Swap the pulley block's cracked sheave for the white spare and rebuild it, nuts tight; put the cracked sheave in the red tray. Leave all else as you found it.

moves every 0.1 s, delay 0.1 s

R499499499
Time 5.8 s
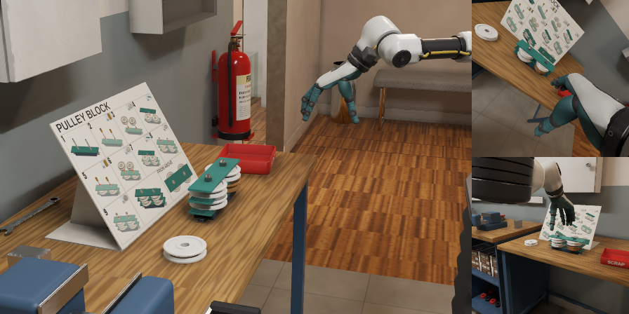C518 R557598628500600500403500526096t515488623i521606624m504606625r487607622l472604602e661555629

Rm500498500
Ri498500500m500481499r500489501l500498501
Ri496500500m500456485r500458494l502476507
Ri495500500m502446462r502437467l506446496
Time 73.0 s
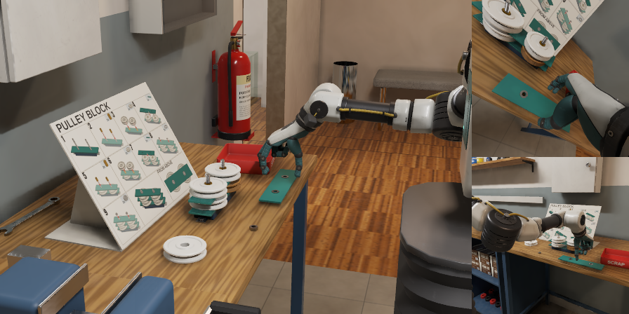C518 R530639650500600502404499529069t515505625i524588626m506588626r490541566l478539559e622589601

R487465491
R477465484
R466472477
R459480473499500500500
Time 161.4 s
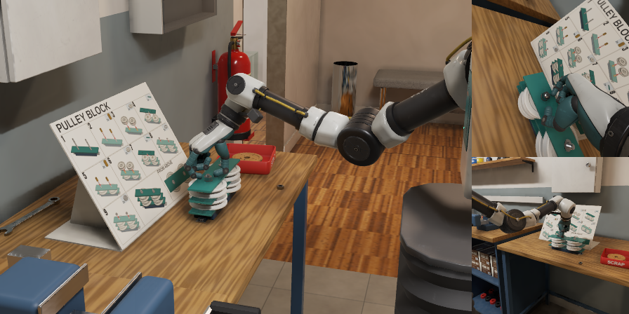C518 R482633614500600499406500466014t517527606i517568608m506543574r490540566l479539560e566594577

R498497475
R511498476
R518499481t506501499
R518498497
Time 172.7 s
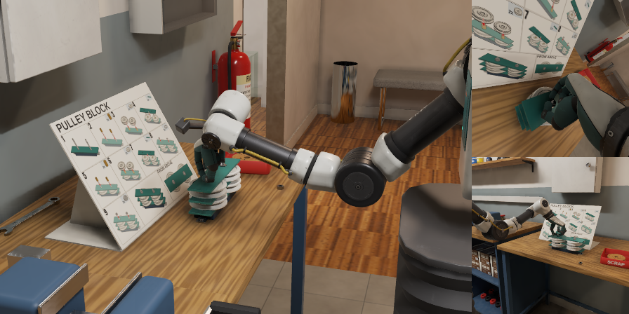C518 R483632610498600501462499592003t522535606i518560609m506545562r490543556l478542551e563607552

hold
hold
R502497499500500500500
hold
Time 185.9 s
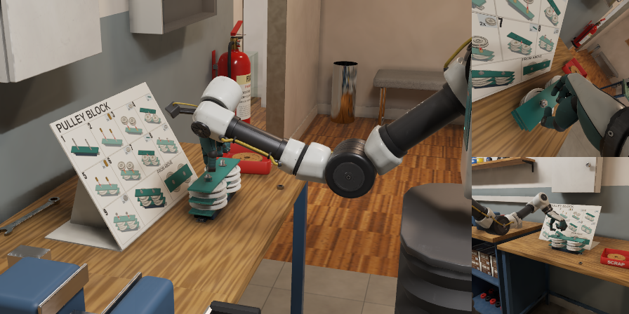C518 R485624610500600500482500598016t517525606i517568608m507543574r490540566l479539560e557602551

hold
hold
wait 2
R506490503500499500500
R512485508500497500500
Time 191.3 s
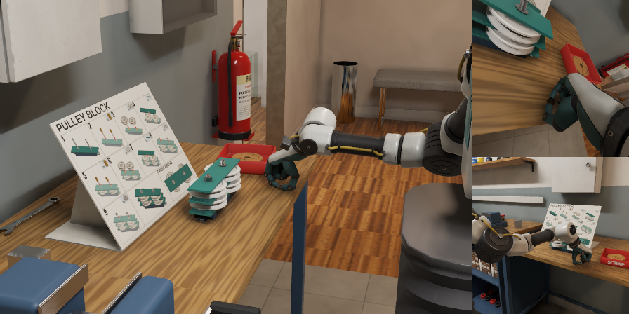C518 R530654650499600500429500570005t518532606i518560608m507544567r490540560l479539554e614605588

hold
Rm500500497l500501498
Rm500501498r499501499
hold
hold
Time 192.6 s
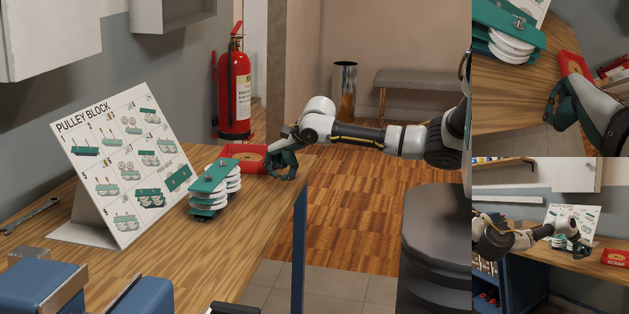C518 R528644650500600500427500568006t518532607i518560608m507545562r490543556l478542551e615601591

R476476491500485499500
R472480489500483499500i502491495
R470483488500481500500
R469483488500481500500
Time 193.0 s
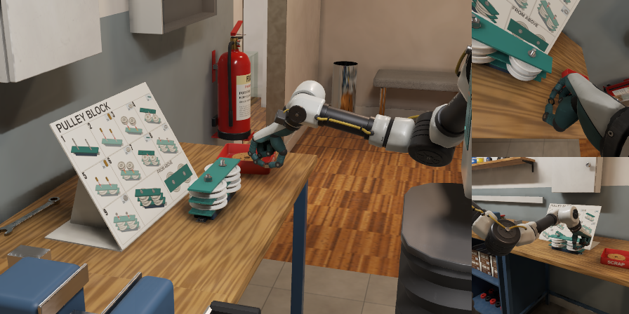C518 R519637646501600500415500552006t518532607i518560608m507545562r490543556l478542551e608600591

R469483488500481500500
R469483488500482500500
R470482488500482500500
R470482488500481500500
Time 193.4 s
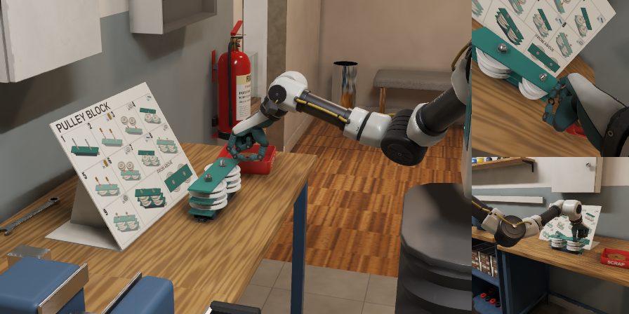C518 R506631642501600500404501528006t518532607i519560608m507545562r490543556l478542551e594599590

R471483488500481500500
R472486489500483500500
R480496491500488500500
R489505494500493500500
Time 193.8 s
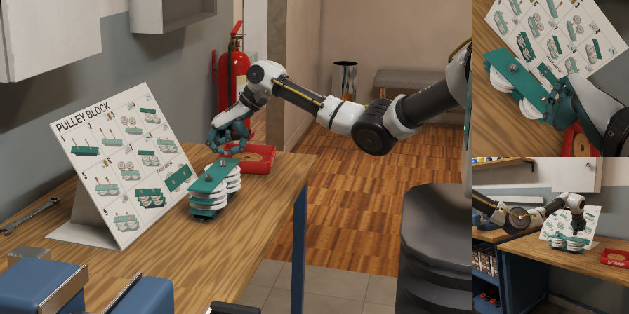C518 R494625638501600500400501503006t518532607i519560608m507545562r490543556l478542551e578592587

R497506497
hold
hold
hold
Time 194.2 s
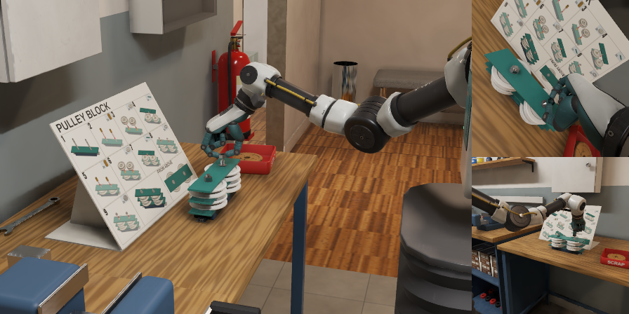C518 R492628637501600500400501499006t518532607i519560608m507545562r490543556l478542551e574590586

hold
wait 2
R501500498501500501500
R501502498
R501504498
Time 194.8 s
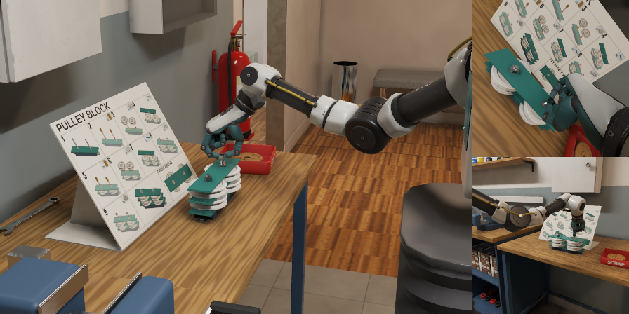C518 R492629637500600500400500499006t518532607i519560608m507545562r490543556l478542551e574591586

R501503499500500501500
hold
hold
hold
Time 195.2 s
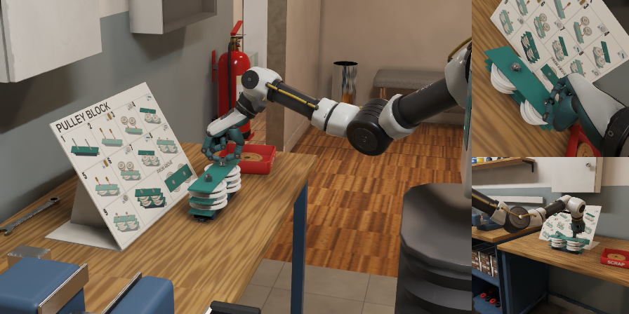C518 R492630637500600500400500499006t518532607i519560608m507545562r490543556l478542551e575592586

R501500498
R501502498
R501502498
hold
hold
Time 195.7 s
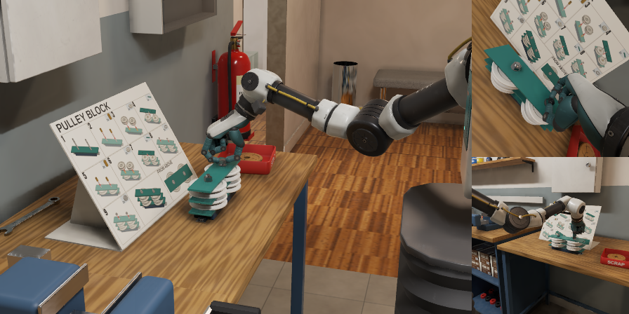C518 R492631637500600500400500499006t518532607i518560608m507545562r490543556l478542551e575592586

R501498498t500505498i501493496
Rt500502499i500498499
Rt500499500i500501500
Rt500496500i500503500
Rt500494501i500505500
Rt500494500i499507500m500499505r500498503l500499504
Rt500498500i499505500m500498507r500498506l500499503
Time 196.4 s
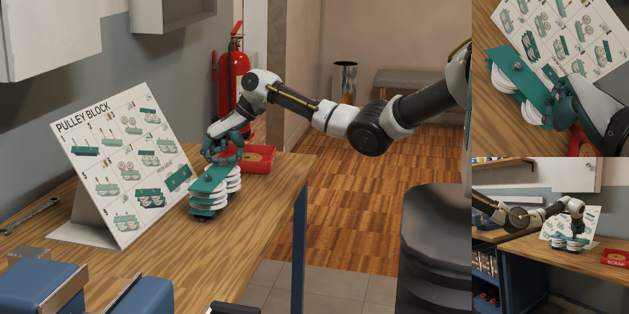C518 R492631637500600500400500499014t518526607i518566608m507545564r490542557l478541552e575592586

Rm500498507r500498506l501498505
Rm500500506r500500502l500499502
Rm500500505r500500502l500500502
R501498498r500499503l500500502
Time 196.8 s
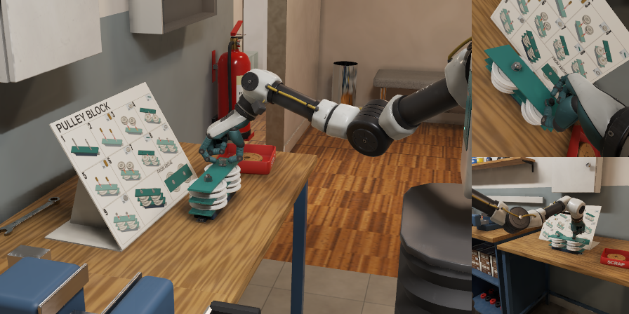C518 R492631637500600500400500499015t518526607i517568608m507543573r490541562l478540556e575592586

R501500494i500499499
R501501489r500500502l501500502
R502501486r500501502
R503500488l500500501
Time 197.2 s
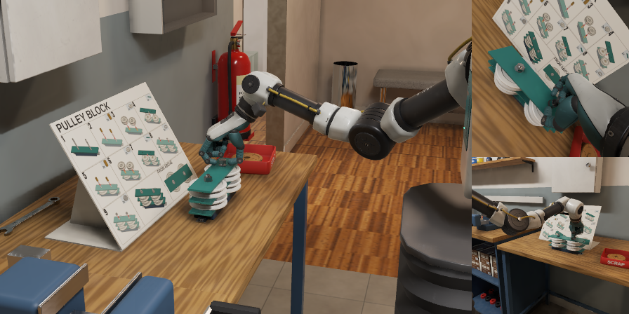C518 R492632634499600500400499499014t518526607i517567607m507543574r490540566l479540558e577595584

R509500498l500500501
R514499509
R510498520l501499501
R499498522
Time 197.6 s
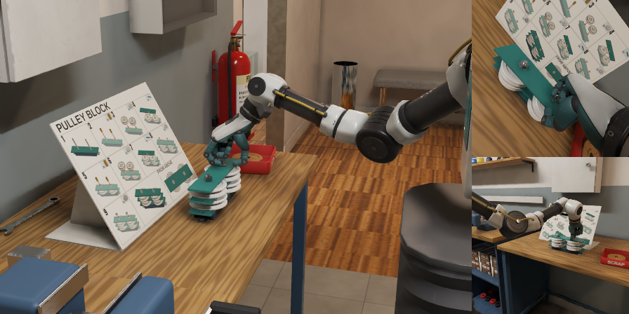C518 R495633635499600500400499499015t518526607i518569608m507543574r490541566l479539559e579595586

R489498519
R483499506i500497500
R483497488
R490497476
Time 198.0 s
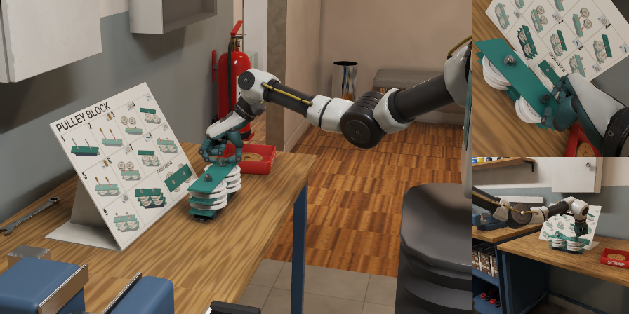C518 R490633641500600500400500499014t518526607i517567608m507543574r490541567l479539560e571588586

R504498474
R512498477t503502499
R518498492t503503499i500501500
R518498508t501501499
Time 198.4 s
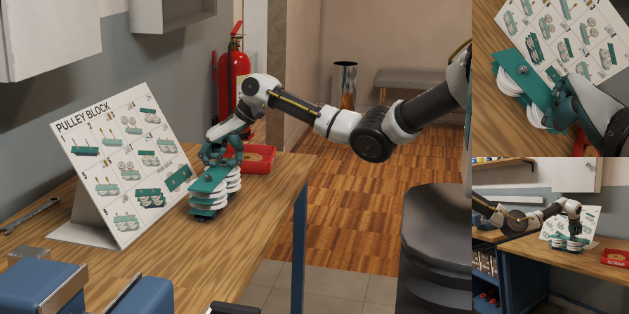C518 R493632632499600501400499499014t517526607i517567608m507543574r490541567l479539560e578596584

R510499520
R499499523t499500500
R489498519
R483498505i500497499
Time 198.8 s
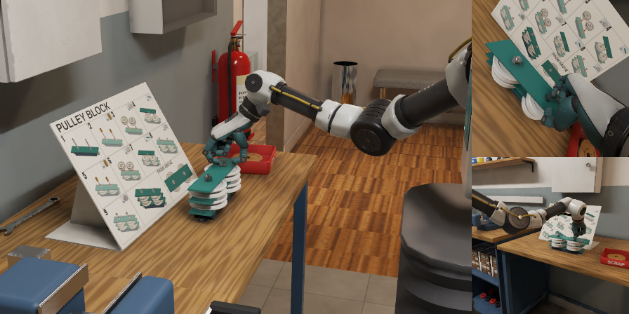C518 R494633640500600500400500499015t517527606i517569608m507543574r490541567l479539560e577592587

R483497488
R491497477
R504498475
R512498476t504502499
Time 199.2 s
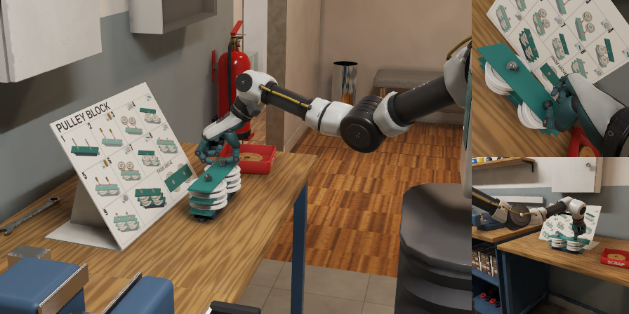C518 R490633636500600500400500499016t515524607i517567607m507543574r490541567l479539560e573592584

R517498491t504502499
R518498508t501501500
R510498521
R499499523t499500500
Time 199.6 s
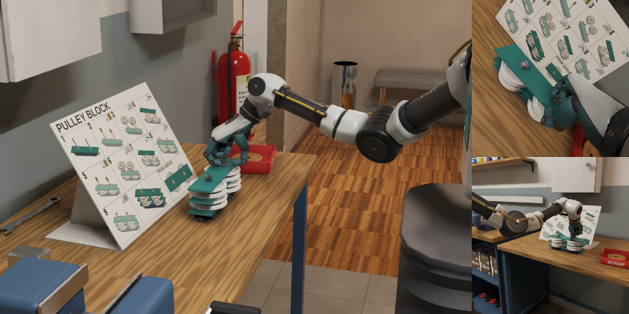C518 R495633635499600500400499499014t518527607i518569608m507543574r490541567l479539560e579594586

R490498519
R483498505
R484497488
R490497476
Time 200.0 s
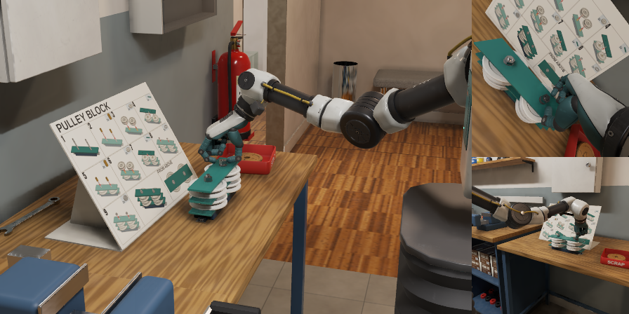C518 R489633640500600500400500499014t517526606i517567607m507543574r490541567l479539560e570588585

R504498475
R511498477t504501499
R517498491t504501499
R518498507t501500500
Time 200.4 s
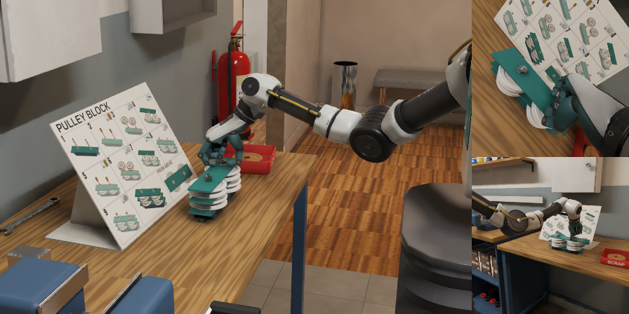C518 R492632632499600500400499499014t517526606i517567607m507543574r490541567l479539560e576595584

R511499520
R500499524
R490498520
R483498506
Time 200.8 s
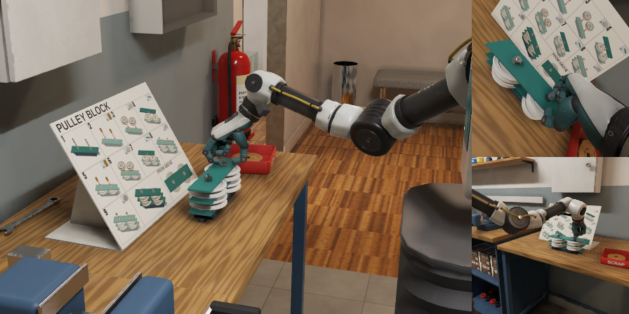C518 R493633641500600500400500499014t518526606i517568608m507543574r490541567l479539560e574590587

R483497488
R490497476
R504498474
R512498476
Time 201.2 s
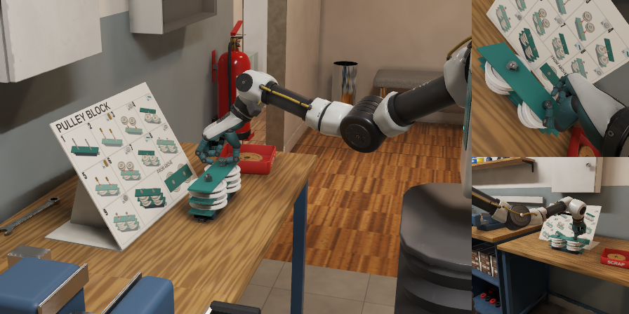C518 R490633636500600500400500499015t515525607i517567607m507543574r490541567l479539560e573592584

R517498491t503502499
R518498508t501501499
R510498521
R499499524t499500500
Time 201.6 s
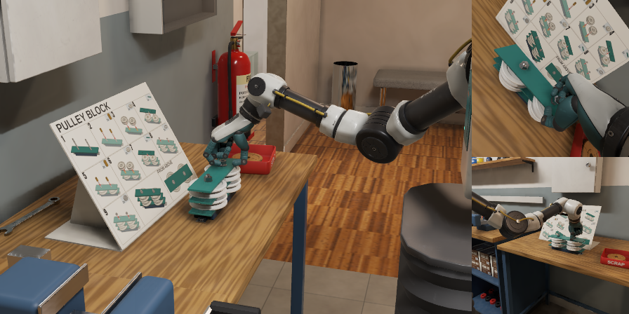C518 R495633635499600500400499499014t518527606i518569608m507543574r490541567l479539560e579595586

R490498519
R483498505
R483497488
R490497476
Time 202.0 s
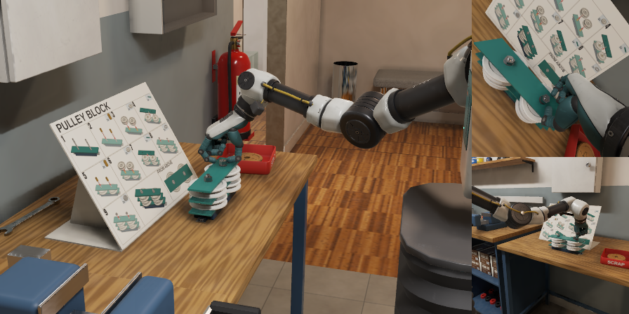C518 R489633640500600500400500499014t517526606i517567607m507543574r490541567l479539560e570588585

R504498475
R512498476t505500500
R517498490t504501499
R519499505
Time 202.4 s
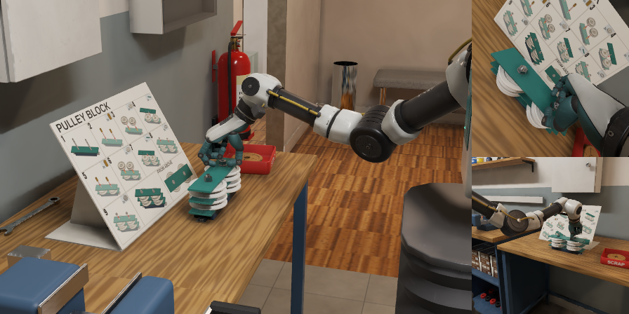C518 R493632632499600501400499499014t518526607i517567607m507543574r490541567l479539560e578596584

R514499510t500501500
Rt499500500
hold
hold
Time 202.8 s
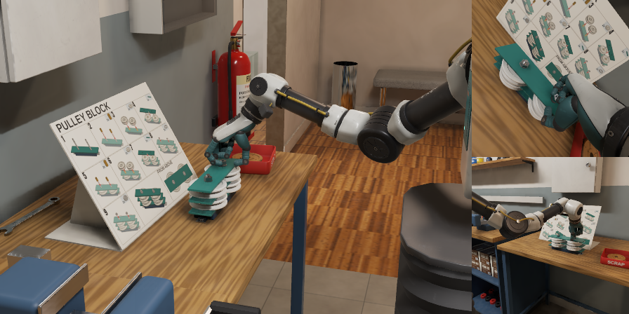C518 R496633634499600500400499499015t517526606i517568608m507543574r490541567l479539560e581596586

R499498512
R495498521
R489498520i499498500
R483499507
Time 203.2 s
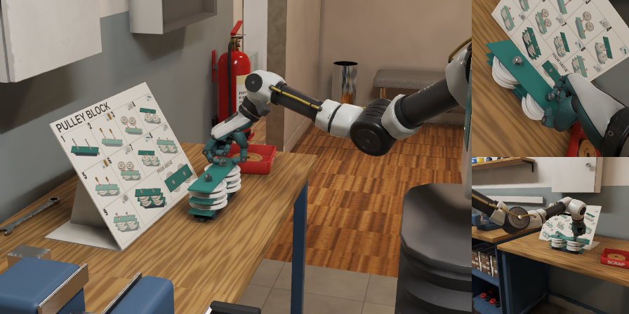C518 R494633640500600500400500499015t517526606i517568608m507543574r490541567l479539560e577592587

R483497488
R490496476
R504498474i500501500
R512498477t504501500
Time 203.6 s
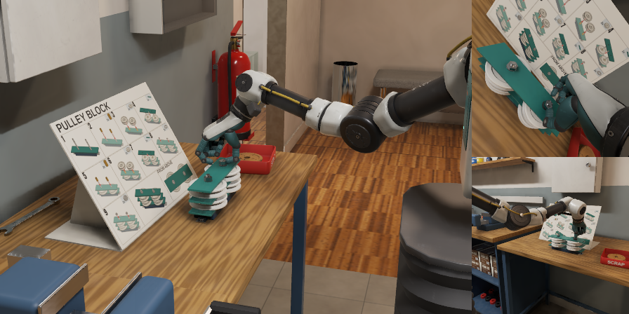C518 R490633635500600500400500499016t515525607i517567608m507543574r490541567l479539560e573592584

R517498491t504502499
R518498508t501501500
R511498520
R500498524
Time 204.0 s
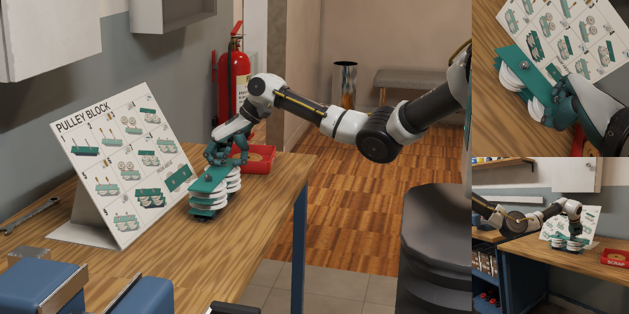C518 R495633635499600500400499499015t518526607i517568608m507543574r490541567l479539560e580596585

R489498519
R482498505i500497500
R483497487i500499500
R491497477
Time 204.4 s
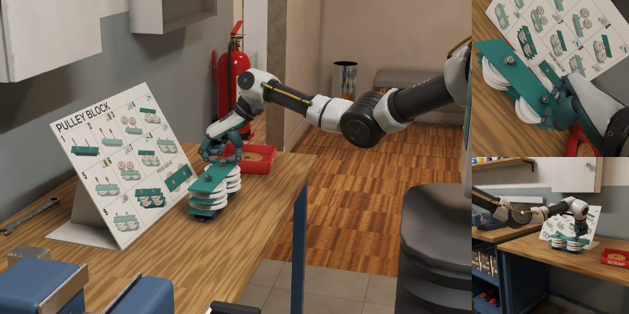C518 R489632640500600500400500499015t517526607i517568608m507543574r490541567l479539560e570588585

R504498475
R512498477
R517498491t503502499
R518499508t500501499
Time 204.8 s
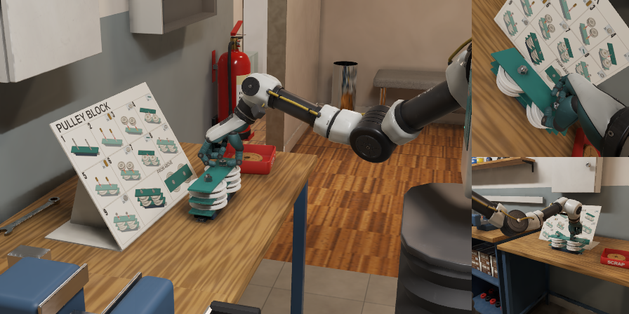C518 R493632632499600501400499499014t518526607i517568608m507543574r490541567l479539560e578596584

R510499520
R499499523t499500500
R490498519
R483498505i500497499
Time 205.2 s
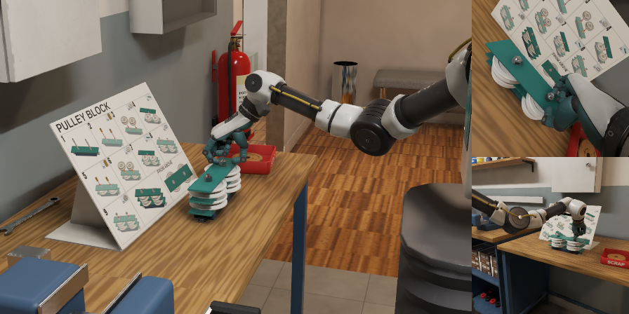C518 R493633641500600500400500499014t517527606i517568608m507543574r490541567l479539560e574589587

R484497487i500499500
R490497476
R504498475
R511498477t504501500
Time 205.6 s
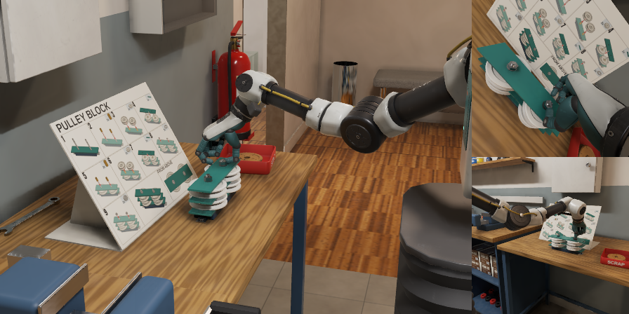C518 R490633636500600500400500499015t515525607i517567608m507543574r490541567l479539560e573592584

R517498491t504502499
R518498508t501500500
R511498520
R499499523
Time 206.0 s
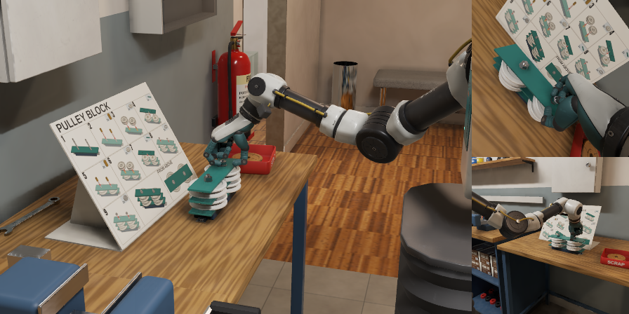C518 R495633635499600500400499499015t518526607i518569608m507543574r490541567l479539560e579595586

R490498519
R483498506
R483497488
R490497476
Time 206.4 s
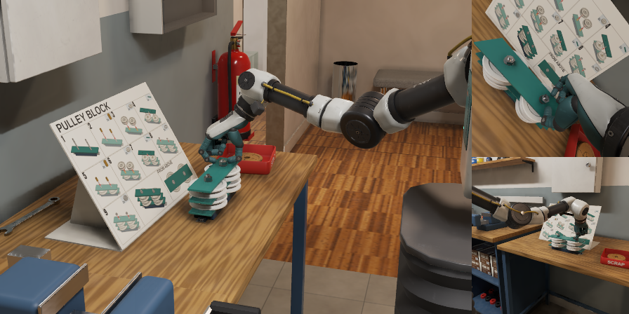C518 R489633640500600500400500499015t517526607i517567608m507543574r490541567l479539560e570588585

R504498475
R512498477t503501499
R517498491t503502499
R518498507t501501500
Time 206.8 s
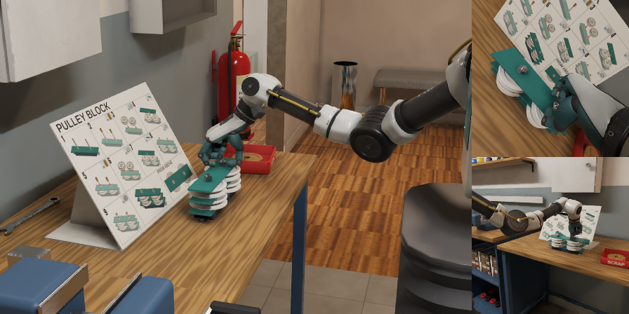C518 R493632632499600501400499499014t517526607i517567608m507543574r490541567l479539560e578596584

R511499520
R500499524t499500500
R489498520
R483498506
